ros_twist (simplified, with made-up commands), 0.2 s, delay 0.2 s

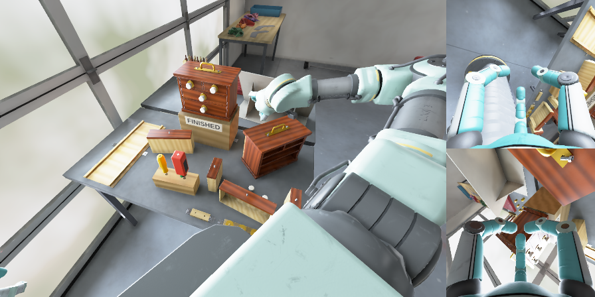R 446 -548 1120, 61 -47 -64, 33 88 -34, 14, tips 0 -15 132, 13 8 133, -13 8 132. L 405 268 1050, 28 -14 -95, 95 -8 29, 43, tips 0 30 147, 26 -15 147, -26 -15 147. Base. Head -40 47. Camera 85 -52 1511, 52 -44 -73, -64 -77 0

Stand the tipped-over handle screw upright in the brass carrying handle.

right_twist: {linear: {x: -0.064, y: -0.016, z: -0.021}, angular: {x: -0.44, y: 0.58, z: 0.18}}
right_gripper: {position: 0.015}
right_thumb: {thumb_x: 0.000, thumb_y: 0.000, thumb_z: 0.000}
right_index: {index_x: 0.000, index_y: 0.000, index_z: 0.000}
right_middle: {middle_x: 0.000, middle_y: 0.000, middle_z: 0.000}
left_twist: {linear: {x: 0.000, y: 0.000, z: 0.000}, angular: {x: 0.00, y: 0.00, z: 0.00}}
left_gripper: {position: 0.043}
left_thumb: {thumb_x: 0.000, thumb_y: 0.000, thumb_z: 0.000}
left_index: {index_x: 0.000, index_y: 0.000, index_z: 0.000}
left_middle: {middle_x: 0.000, middle_y: 0.000, middle_z: 0.000}
cmd_vel: {linear: {x: 0.000, y: 0.000}, angular: {z: 0.00}}
head: {pan: 0.00, tilt: 0.00}
